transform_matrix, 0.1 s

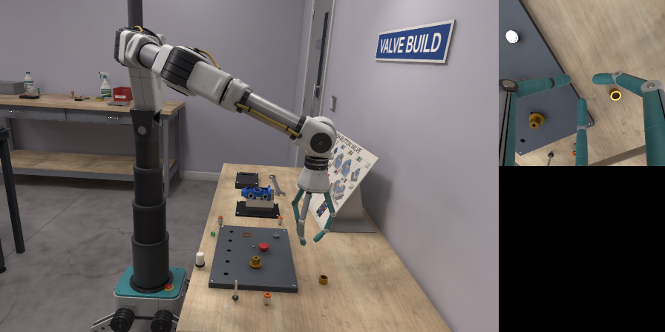R 583 -541 966, 0 0 -100, 52 -85 0, 36, tips 0 -25 200, 21 12 199, -21 12 200. Base. Camera 399 -1373 1431, 2 95 -31, 100 0 6
matrix: 0.854 0.521 0.001 0.583 0.521 -0.854 0.001 -0.541 0.001 0.000 -1.000 0.966; gripper: 0.036; thumb: 0.000 -0.025 0.200; index: 0.021 0.012 0.199; middle: -0.021 0.012 0.200
base: 0.000 0.000 0.000

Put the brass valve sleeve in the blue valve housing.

matrix: 0.854 0.521 0.001 0.583 0.521 -0.854 -0.001 -0.539 0.001 0.001 -1.000 0.967; thumb: 0.000 -0.025 0.199; index: 0.022 0.012 0.199; middle: -0.021 0.012 0.199
base: 0.004 -0.004 0.000
